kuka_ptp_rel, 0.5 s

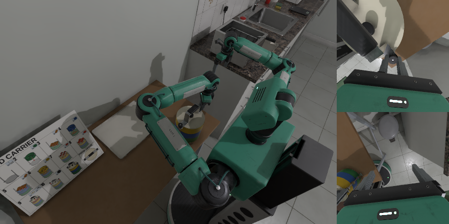R joints 104 85 -86 112 -82 106 -143, 447 -501 250, 0 0 -100, -16 -99 0, 110. L joints 100 -10 -90 97 -81 87 -32, 372 -200 181, 1 0 -100, 66 -75 1, 23. Torso joints 577. Base. Camera 93 538 1034, 36 -52 -78, -76 -65 8

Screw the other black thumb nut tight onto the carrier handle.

L: PTP_REL {A1 -2.78, A2 0.21, A3 2.10, A4 0.10, A5 -2.12, A6 2.62, A7 -62.31}
L: GRIP(0.5)
